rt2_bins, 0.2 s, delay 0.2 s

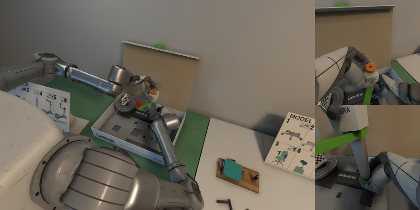R 634 -98 895, 3 66 -75, 100 -3 1, 32, tips 15 28 134, 26 76 135, 7 76 135, -11 44 63. L 639 -87 1069, 2 -52 -85, -100 -1 -2, 46, tips 13 -19 134, 26 -81 135, 7 -81 135, -11 -44 63. Base. Camera 19 -368 1678, 65 26 -72, 39 -92 2

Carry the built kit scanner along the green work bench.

0 116 129 150 128 128 129 213 128 128 128 128 128 128 128 128 128 128 129 128 116 128 150 127 128 129 178 128 132 130 128 127 129 128 127 129 128 127 127 128 128 128
